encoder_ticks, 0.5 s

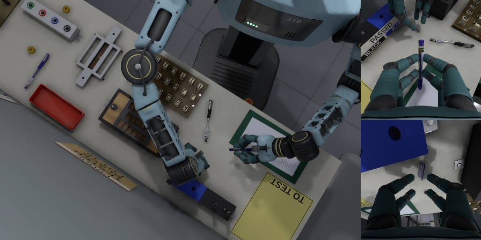R joints 77 17 -96 62 97 -80 162, 511 -72 43, -22 12 -97, -48 -88 0, 23, tips 18 -20 131, 19 20 131, -19 20 131, -19 -20 131. L joints 4 23 -19 117 52 -78 52, 435 64 74, 25 -64 -73, -93 -36 0, 3, tips 19 9 131, 19 -10 131, -19 -10 130, -19 9 130. Torso joints 711. Base. Camera 525 -109 1186, -11 -4 -99, -32 95 -1
2926,2246,956,2757,3155,1141,3895,23,18,-20,131,19,20,131,-19,20,131,-19,-20,131,2098,2305,1832,3381,2636,1164,2639,3,19,9,131,19,-10,131,-19,-10,130,-19,9,130,711,0,0,2048

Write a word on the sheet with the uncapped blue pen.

2926,2247,956,2758,3155,1142,3895,23,18,-20,131,19,19,131,-19,19,131,-19,-19,131,2094,2305,1830,3377,2632,1171,2635,0,19,-14,117,19,24,107,-19,24,107,-19,-22,109,711,0,0,2048
